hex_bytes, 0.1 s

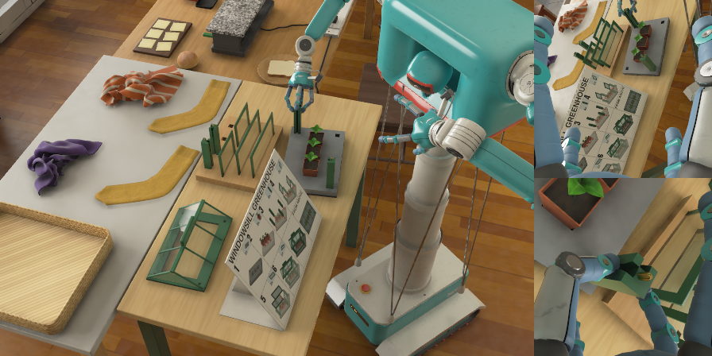R 58 1435 1651, -14 70 -70, -99 -2 17, 17, tips 0 -13 122, 76 0 121, 0 18 122, -81 0 120. L 303 1046 1135, -37 51 78, 86 -13 49, 126, tips 0 73 123, 73 0 123, 0 -73 123, -73 0 123. Base. Camera 1564, -2 73 68, 100 3 0

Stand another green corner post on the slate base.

800800800800800800FB180078C8608008008008008A488981580080E800800800800800800000800800800800800800800800800800800800800800800
